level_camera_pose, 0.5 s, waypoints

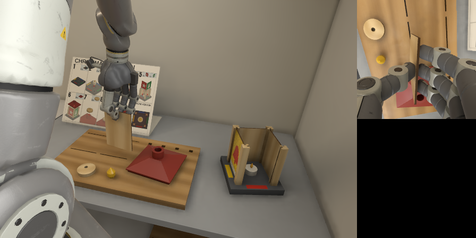R -176 337 670, -10 99 13, 40 -8 91, 0, tips 0 -12 175, 30 9 178, 0 9 178, -30 8 178. Camera 537, 2 46 89, 100 -5 0
R456584418490599513540492591000t500500500i500500500m500500500r500500500

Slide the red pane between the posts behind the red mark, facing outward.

R471577413494599509571498570001t500523488i500489495m500487495r500488495
